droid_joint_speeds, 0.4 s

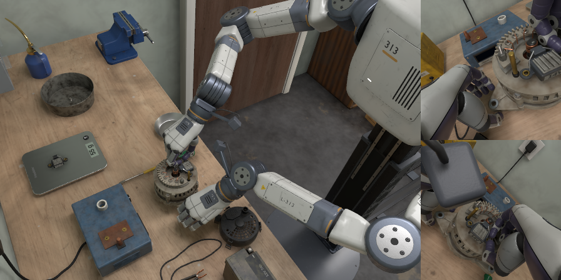R joints 36 53 -51 111 32 -59 43, 560 -227 124, 10 2 -99, 98 19 10, 0, tips 18 35 106, 19 55 108, 6 44 67, -10 41 59, -22 40 54. L joints 61 7 -91 78 26 -58 91, 579 -115 52, 0 -28 -96, -100 1 0, 44, tips 15 -17 124, 21 -76 125, 4 -76 125, -12 -76 122, -28 -79 109. Torso joints 846. Base. Camera 833 280 914, -38 -52 -77, -85 53 6

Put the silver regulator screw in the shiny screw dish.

[0.01, 0.01, 0.01, 0.01, 0.02, -0.01, 0.00, 1.00, 0.000, 0.000, 0.000, -0.001, -0.003, -0.001, 0.000, 0.000, -0.002, 0.000, 0.001, -0.002, 0.001, 0.001, -0.001, 0.00, 0.00, 0.00, 0.00, 0.00, 0.00, 0.00, 0.54, 0.000, 0.000, 0.000, 0.000, 0.000, 0.000, 0.000, 0.000, 0.000, 0.000, 0.000, 0.000, 0.000, 0.000, 0.000, 0.000, 0.000, 0.000, 0.000]
